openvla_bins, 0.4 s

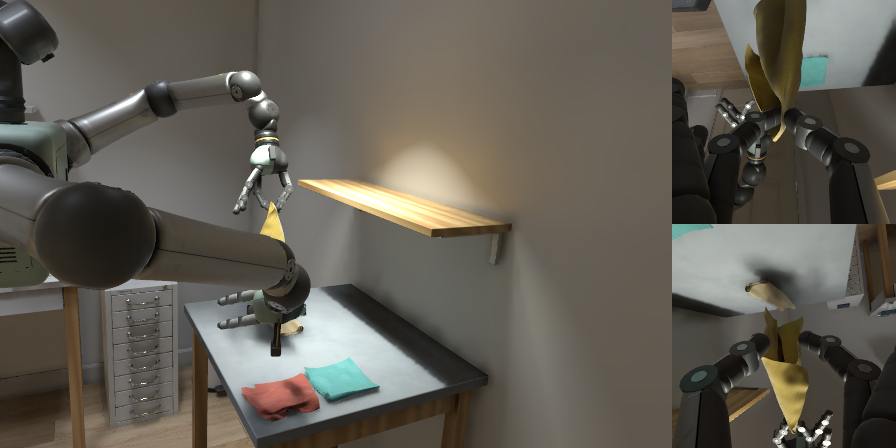R -125 182 968, -20 36 91, -98 -3 -20, 24, tips 0 -22 145, 23 101 131, 0 20 147, -23 103 129. L -149 -43 1145, 13 98 -18, 94 -6 32, 0, tips 0 9 145, 23 -86 142, 0 -7 148, -23 -78 145. Base. Camera 560, 7 -97 -22

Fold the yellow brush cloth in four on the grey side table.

128 128 128 128 128 128 49 128 128 128 128 128 128 128 128 128 128 128 128 108 118 141 121 106 129 0 128 128 128 128 128 128 128 128 128 128 128 128 128 128 128
